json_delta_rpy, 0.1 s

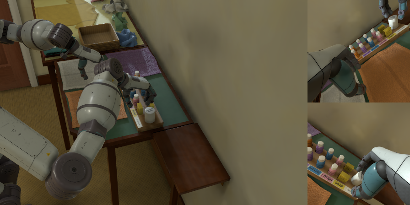R 706 -91 129, 5 0 -100, 100 4 5, 52, tips 21 21 153, 30 94 155, 6 94 154. L 563 173 107, 1 0 -100, -100 8 -2, 52, tips 21 -22 153, 30 -94 154, 6 -94 154. Base. Camera 379 -1128 1134, 26 68 -68, 94 -33 3

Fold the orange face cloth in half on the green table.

{"right": {"position": {"x": -14.2, "y": 6.3, "z": -1.9}, "rotation": {"roll": 0.0, "pitch": -0.1, "yaw": 0.4}}, "left": {"position": {"x": -1.6, "y": -0.4, "z": -4.6}, "rotation": {"roll": 0.0, "pitch": -0.2, "yaw": -1.0}}}
